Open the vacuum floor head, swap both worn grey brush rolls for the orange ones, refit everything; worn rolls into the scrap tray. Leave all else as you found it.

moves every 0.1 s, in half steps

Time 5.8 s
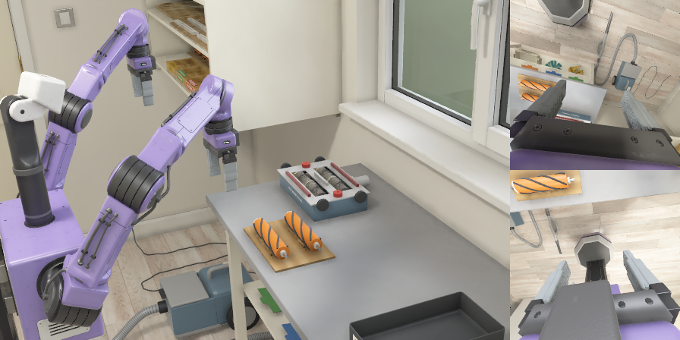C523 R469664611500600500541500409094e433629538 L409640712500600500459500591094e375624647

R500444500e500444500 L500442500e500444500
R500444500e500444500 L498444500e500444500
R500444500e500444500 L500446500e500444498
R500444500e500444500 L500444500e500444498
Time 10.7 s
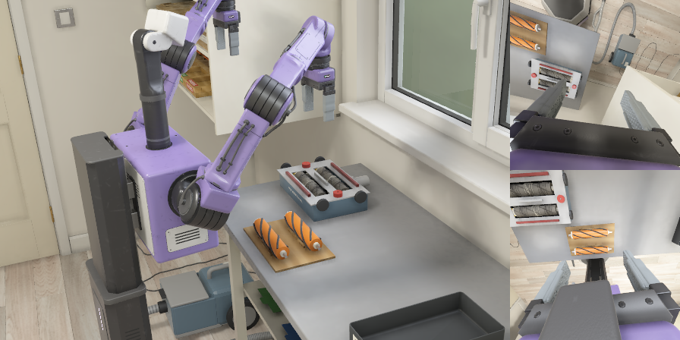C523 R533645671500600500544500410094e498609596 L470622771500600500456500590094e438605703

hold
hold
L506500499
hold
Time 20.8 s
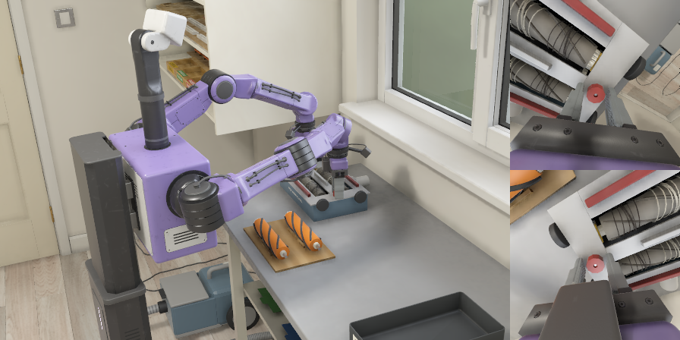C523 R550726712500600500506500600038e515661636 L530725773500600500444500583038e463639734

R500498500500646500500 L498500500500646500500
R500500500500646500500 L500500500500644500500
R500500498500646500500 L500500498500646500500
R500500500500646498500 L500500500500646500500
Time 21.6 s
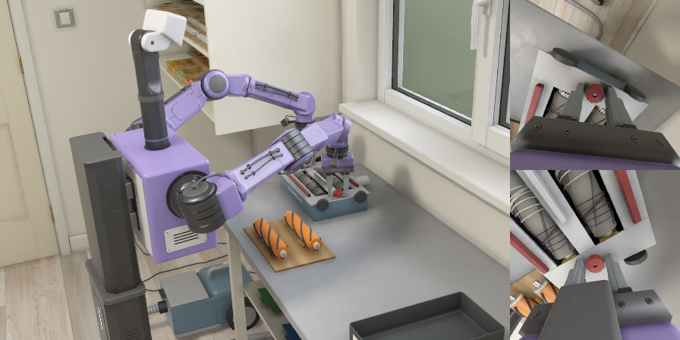C523 R550725712500600500599500486038e512656638 L530725773500600500586500550038e457640743

R500500500500646500500 L500500500500644500500
R500500500500644500500 L500500500500646498500
R500500498502646500500 L500500500500646498500
R500500500500646500500e489490506 L500500500500646498500
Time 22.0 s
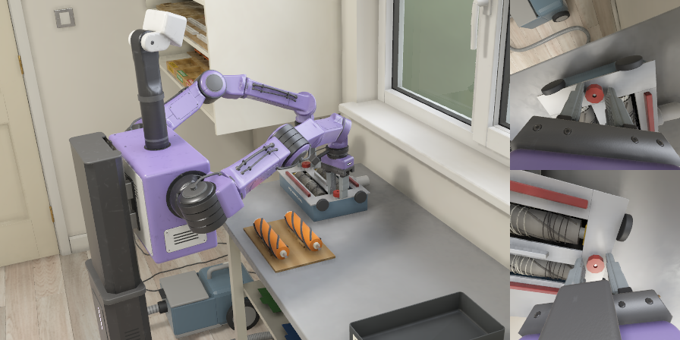C523 R550726712500600500558500418038e510654640 L530725773500600500596500471038e455643748

R500498498500646498500 L500500500500646500500
R500500500500646500500 L500500498500646500500
R500500500500646498500 L500500500502646500500
R500500500500646500500 L500498500500646498500
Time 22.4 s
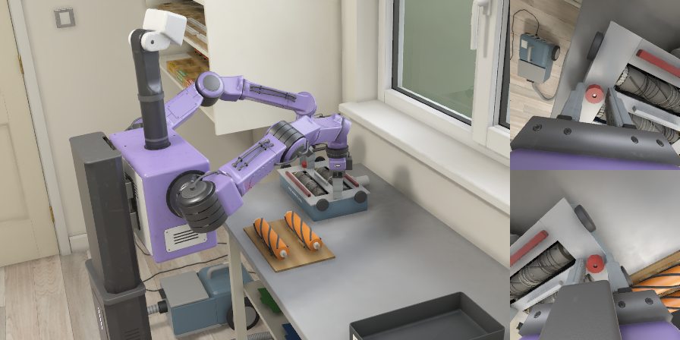C523 R550726712500600500489500401038e508652642 L530725773500600500553500415038e453645751

R500498500500638500500 L498500500500638500500
R500498500502606500500 L498500500500604500500
R500498500500566500486e496498501 L500500500500566500486
R500500498500528500500 L500500500500528500500
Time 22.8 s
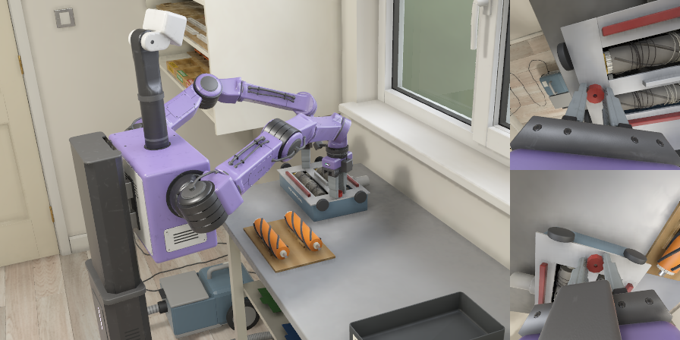C523 R550725712500600500431500428029e506651643 L530725773500600500490500400029e451648754

R500500498500498500500 L500500500500500500500
R500500500500452500500 L500500500500452500500
R500500500500406500500 L500500500500406500500
R500500500500370500494 L500500500500370500495
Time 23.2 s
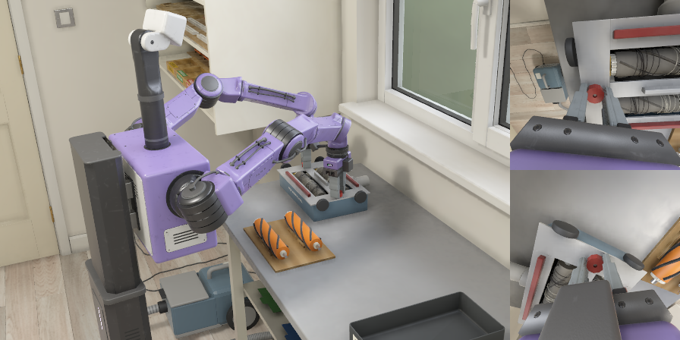C523 R550725712500600500444500417028e507651643 L530725773500600500507500400027e452647753

R500500500500356500500 L500500500500356500500
R500500500500352500500e518510486 L500500498500354500500
R500500500500352500500 L500500498500352500500
R500500498498352500500 L500500498500352500500
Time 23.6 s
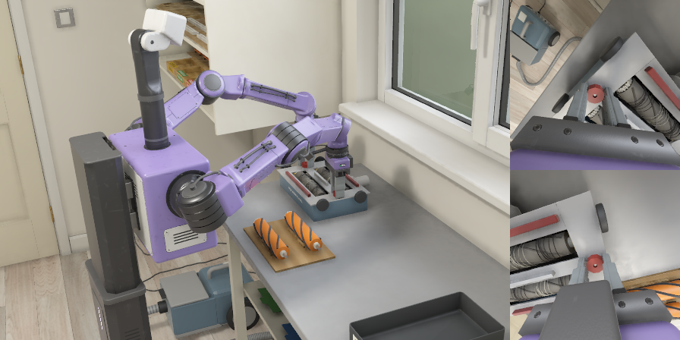C523 R550725712500600500532500405028e509653641 L530725773500600500583500445027e454644750

R500502498498352500500 L502500498500352500500
R500502498498352500500 L502500498500352500500e514488477
R500502498498352500500 L502500498500352500500
R500502500498352500500 L502500498500352500500
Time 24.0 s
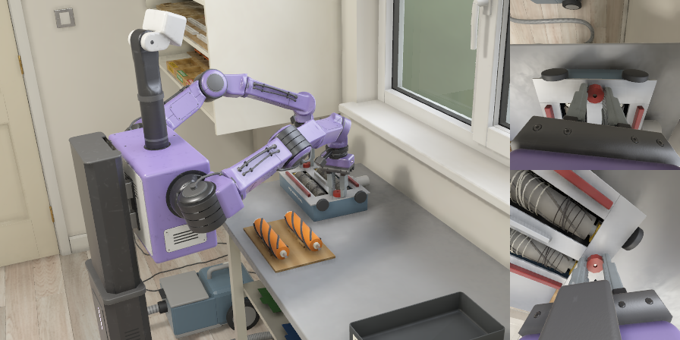C523 R550725712500600500587500451028e511654639 L530725773500600500599500515027e456641746

R500502500498352500500 L500500498500352500500
R500502500498352500500e512522490 L502500498500352500500
R500502500500352502500 L502500498498352500500
R500502500500352502500 L502500498498352500500
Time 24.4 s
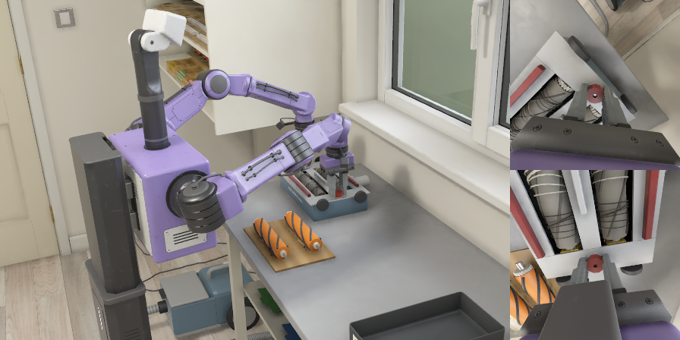C523 R550725712501600500591500541028e513657638 L530725773500600500546500589027e458639741

R500502498500350502500 L502500498498352500500
R500502498498350500500 L502500498498352500500
R500502498498350500500 L502500498500352500500
R500502500498352500500 L502500500500352500500
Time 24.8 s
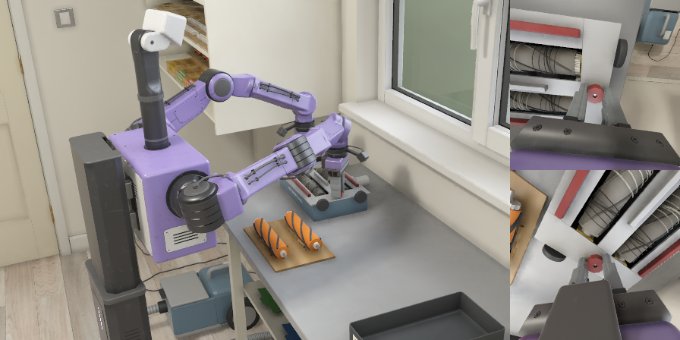C523 R550725712500600500530500595028e514659636 L530725773500600500466500594027e461638736

R500502500498352500500e506522497 L502500500500352500500
R500502500498352500500 L502500500500352500500
R500502500498352500500 L502500500500352500500
R500502500498352502500 L502500500500352500500
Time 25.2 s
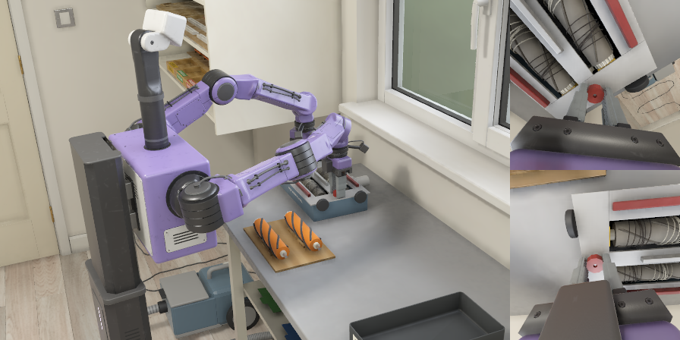C523 R550725712500600500459500591028e515662636 L530725773500600500412500547027e464639732

R500502500500352502500 L502500500500352500500
R500502500500352500500e507518493 L502502500500352500500
R500502500500360500500 L502502500500360500500
R500502500500398500500 L502502500500398500500
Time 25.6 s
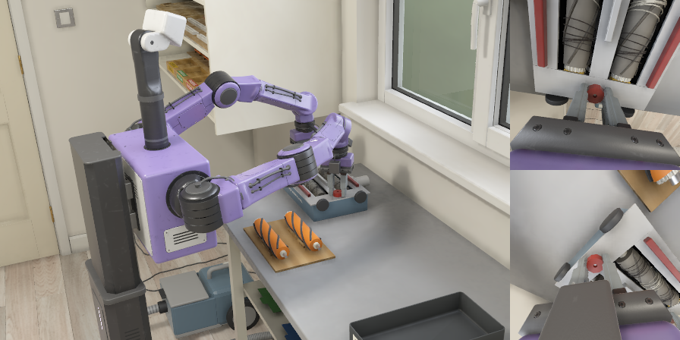C523 R550725712501600500403501523028e516665635 L530725773500600500409500458027e466640728

R500502500500442500500
L502502500500480500500
hold
hold
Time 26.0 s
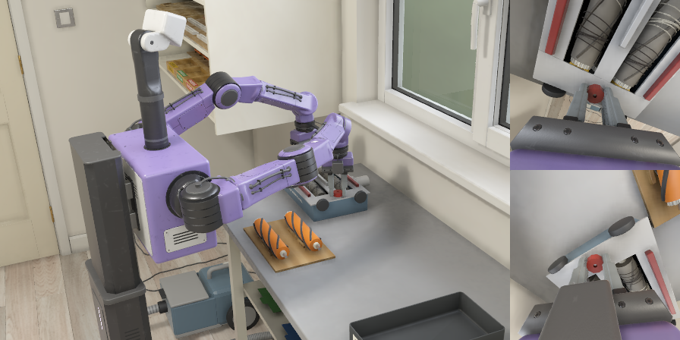C523 R550725712501600500400501507028e516665635 L530725773500600500417500444027e467640727

hold
R500502500500506500510 L500500500500506500511
R500502500500520500500 L502500500500520500500
R500500500500558500500 L500500500500558500500
R500498500500598500500 L500500500500598500500
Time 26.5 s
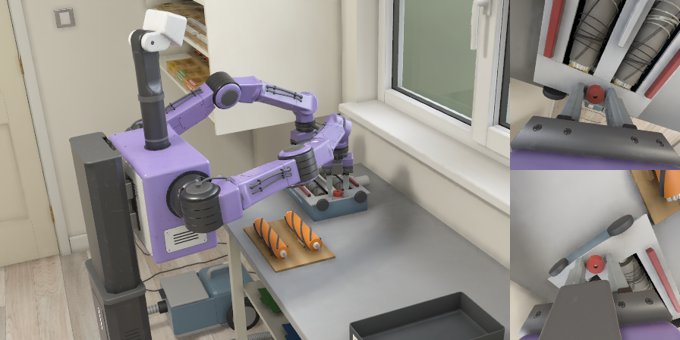C523 R550726712500600500401500517038e516665635 L530725773500600500412500453038e466640727

R498498500500628500500e494486503 L498498500500628500500
R498500500500642500500 L498498500500642500500
R500498500500646500500 L500498500500646500500
R500500500500646500500e494488503 L500500500500646500500
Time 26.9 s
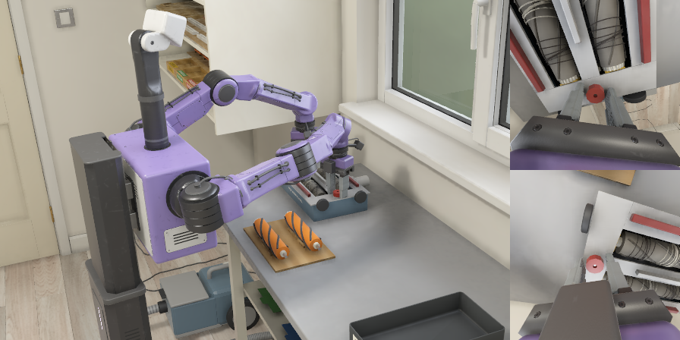C523 R550725712500600500431500572038e515663636 L530725773500600500401500515038e464639731

R500498498500646500500 L500500500500646500500
R500500500500646500500 L500500500500644500500
R500500500500646498500 L500500500500646500500
R500500500500646498500e494488501 L500500498500646500500
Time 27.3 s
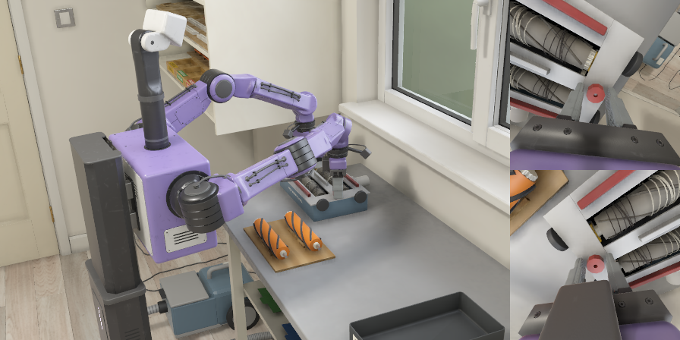C523 R550725712500600500506500600038e514660637 L530725773500600500444500583038e462639735

R500498500500646498500 L500500500500646500500
R500500498502646500500 L498500500500646500500
R500500498502646500500 L500500500500646500500
R500498500500646500500 L500500500500646500500
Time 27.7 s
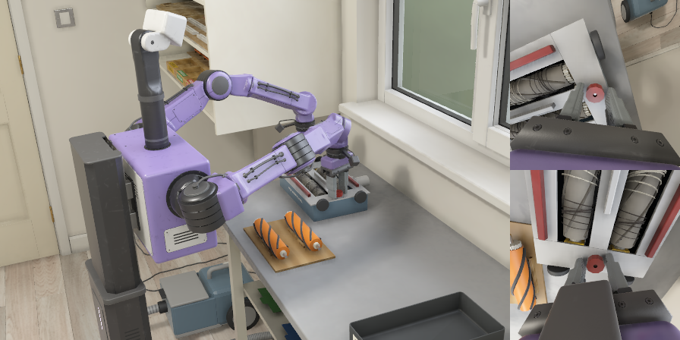C523 R550725712500600500577500563038e514658637 L530725773500600500522500597038e459639740

R500500500500644500500 L500500500500644500500
R500498500500644500500 L500498500500644500500
R500500500500646500500e493492503 L500500500500644500500
R500498500500646500500 L500500500502646500500
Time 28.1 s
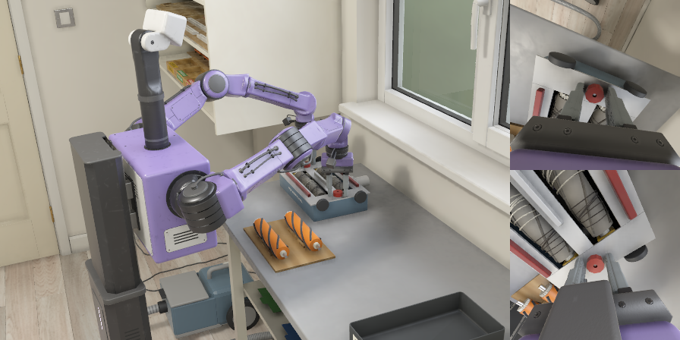C523 R550725712500600500597500477038e512655639 L530725773500600500591501541038e457641745

R500500500500646500500 L500500500500646498500
R500500500500646500500 L500500500500646498500
R500500500500646500500 L498498500500646500500
R500500500500646500500 L498500500500646500500
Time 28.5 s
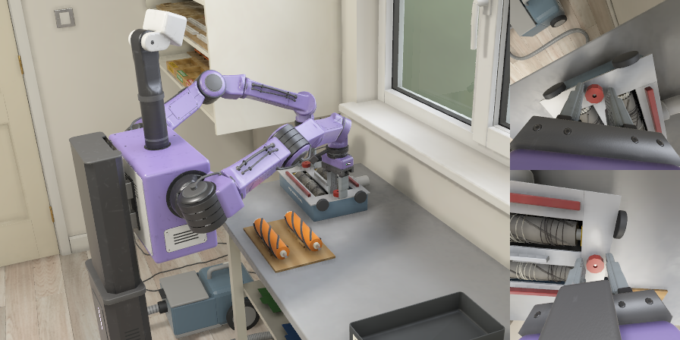C523 R550725712500600500549500413038e510654640 L530725773500600500592500461038e454643749

R500498498500646498500 L500500498500646500500
R500500498502646498500 L500500498500644500500
R500500500502646498500 L500498500500644498500
R500498500502638500500e493492505 L500500500500638500500
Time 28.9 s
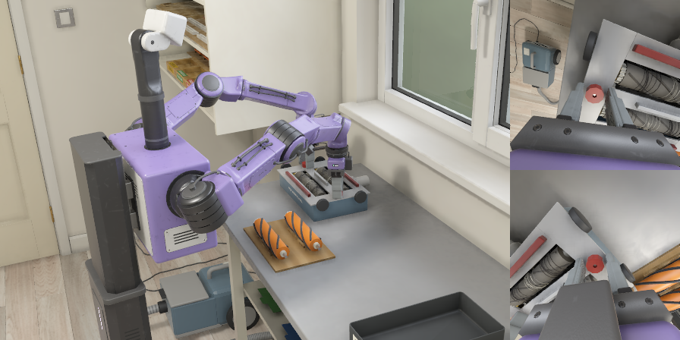C523 R550725712500600500469500405038e507651642 L530725773500600500534500406038e452646753

R500498500500606500500 L500500500500606500500
R500498500500566500486 L500500500500566500486
R502500498500528500500 L500500500
R500500498500500500500 L500500500500500498500
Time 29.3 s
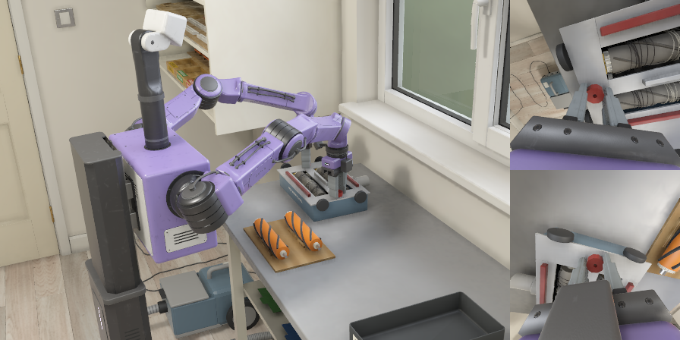C523 R550725712500600500429500430029e506651643 L530725773500600500487500401028e451648754

R500500498500452500500 L500500500500454500500
R500500498500406500494 L500500500500406500500
R500500498500370500500 L500500500500370500494
R500500500500354500500 L500500500500356500500
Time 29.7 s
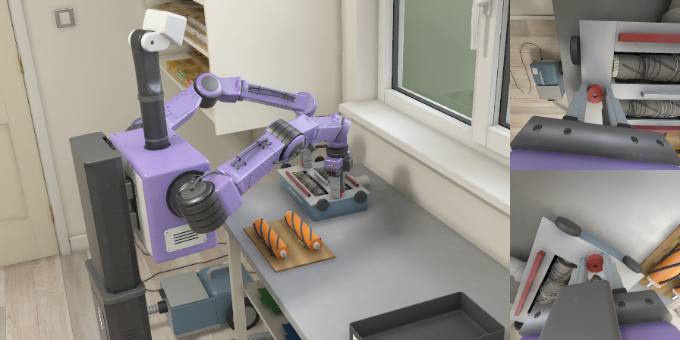C523 R550725712500600500460500408028e507651642 L530725773500600500526500403028e452647753

R500500500500350500500 L500500498500352500500
R500500500498350500500 L500500498500352500500
R500500500498352500500 L500500498500352500500
R500500500498352500500e516518489 L500500498500352500500
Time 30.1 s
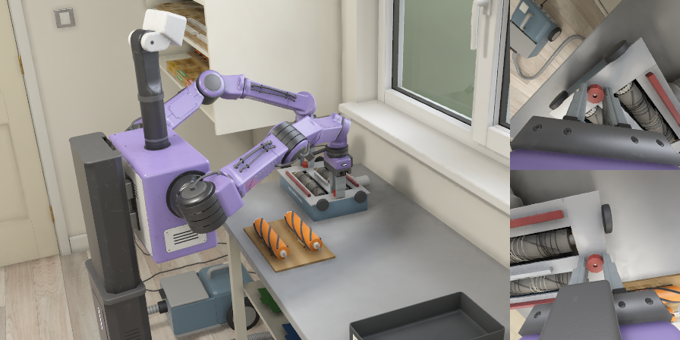C523 R550725712500600500542500409028e509653640 L530725773500600500589500454028e454643749

R500500500498352500500 L502500498500352500500
R500502500498352500500 L502500498500352500500
R500502500500352502500 L502500498500352500500
R500502500500352502500 L502500498500352500500
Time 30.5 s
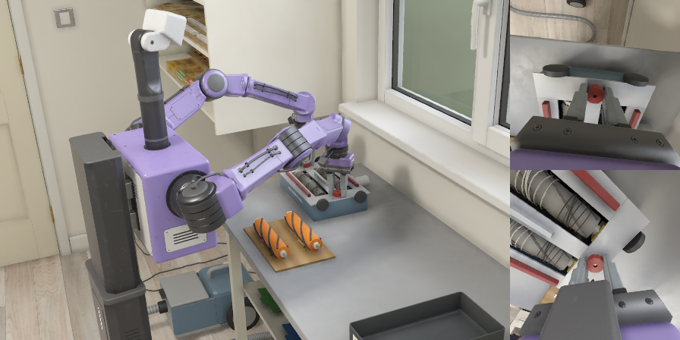C523 R550725712500600500595500470028e512655639 L530725773500600500594500535028e457641744

R500502500500352502500 L502500498500352500500
R500502500498352500500 L502500498500352500500
R500502500498352500500e511520492 L502500498500352500500
R500502500498350500500 L502500498500352500500
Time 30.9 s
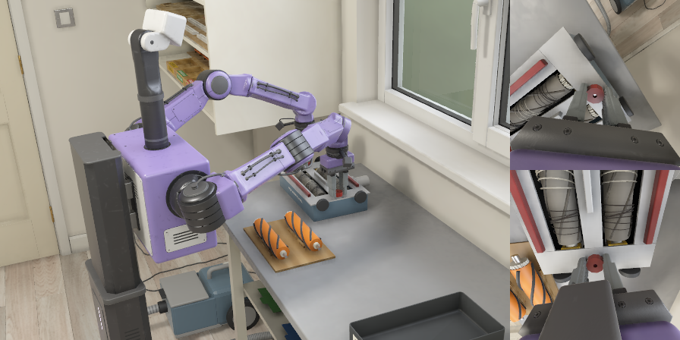C523 R550725712501600500587500550028e513657638 L530725773500600500537500593028e459639739

R500502500498350502500 L502500498500352500500
R498502500498352502500 L502500498500352500500
R498502500498352502500 L502500500500352500500
R498502500500352502500 L502500500500352500500
